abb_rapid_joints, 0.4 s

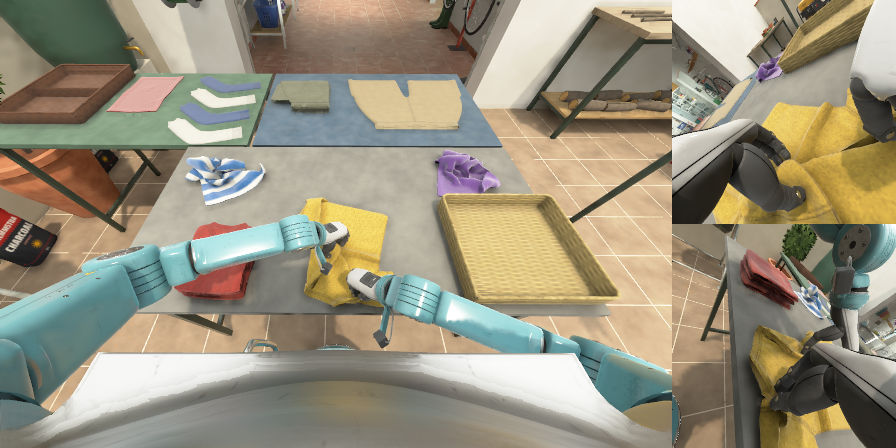R joints 15 36 -63 123 9 -62 29, 291 -60 837, 0 0 -100, 73 68 0, 0, tips 14 39 125, 22 50 125, 5 51 126. L joints 47 23 -80 95 25 -53 37, 427 3 836, 0 0 -100, -75 66 0, 42, tips 15 -18 124, 21 -75 125, 4 -75 126. Torso joints 388. Base. Head 0 56. Camera 114 0 1432, 56 0 -83, 0 -100 0
T_ROB_R: MoveAbsJ [15.4,35.8,-63.0,123.1,9.0,-61.6,28.6], vmax, fine, tool0;
T_ROB_R: g_MoveTo 0.0;
T_ROB_R: Set_thumb [14.0,39.1,125.5];
T_ROB_R: Set_index [21.6,49.5,125.4];
T_ROB_R: Set_middle [5.2,51.0,125.8];
T_ROB_L: MoveAbsJ [46.9,23.4,-79.8,95.2,24.7,-52.6,37.3], vmax, fine, tool0;
T_ROB_L: g_MoveTo 41.5;
T_ROB_L: Set_thumb [15.2,-18.4,124.4];
T_ROB_L: Set_index [20.9,-74.9,125.2];
T_ROB_L: Set_middle [4.1,-74.9,125.6];
Set_torso [387.8];
Set_base [0.0,0.0,0.0];
Set_head [0.1,56.1];

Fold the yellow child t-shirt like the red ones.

T_ROB_R: g_MoveTo 0.4;
T_ROB_R: Set_thumb [20.3,80.9,102.8];
T_ROB_R: Set_index [17.8,23.1,110.6];
T_ROB_R: Set_middle [4.9,37.3,118.0];
T_ROB_L: g_MoveTo 27.8;
T_ROB_L: Set_thumb [15.3,-25.0,124.4];
T_ROB_L: Set_index [20.8,-69.1,125.2];
T_ROB_L: Set_middle [4.1,-65.5,125.6];
Set_head [0.2,56.0];
